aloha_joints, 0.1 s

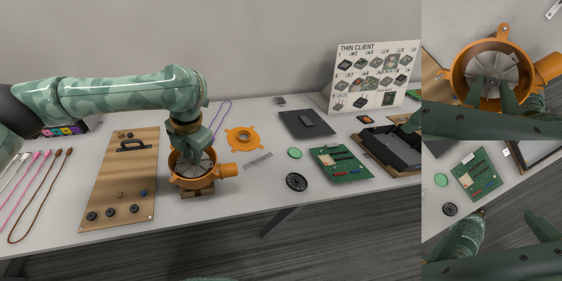R joints 134 82 -103 99 152 -141 82, 419 -491 1057, -1 0 -100, -17 -99 0, 110. L joints 99 23 -87 108 126 -113 84, 441 52 930, 0 0 -100, -62 -78 0, 29. Torso joints 257. Base. Head 0 48. Camera 179 0 1290, 67 0 -74, 0 -100 0
[1.735, 0.400, -1.527, 1.888, 2.202, -1.969, 1.464, 0.26, 2.345, 1.431, -1.798, 1.731, 2.658, -2.452, 1.435, 1.00, 0.257, 0.000, 0.000, 0.000, -0.001, 0.836]

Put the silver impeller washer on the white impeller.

[1.742, 0.403, -1.527, 1.891, 2.211, -1.971, 1.466, 0.26, 2.345, 1.431, -1.798, 1.731, 2.658, -2.452, 1.435, 1.00, 0.257, 0.000, 0.000, 0.000, -0.001, 0.836]
